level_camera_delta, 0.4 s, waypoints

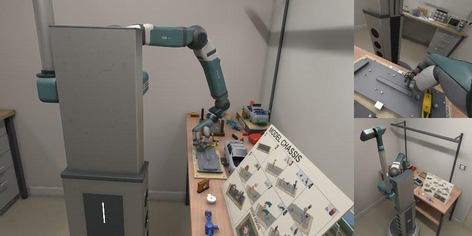R 130 492 1046, 5 90 -43, -100 7 2, 2, tips 16 36 124, 16 60 125, 6 45 63. Base. Camera 539, 1 32 95, 100 -3 0

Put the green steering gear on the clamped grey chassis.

R500504500500500500498t501510497i502489496m500500500 B500500500
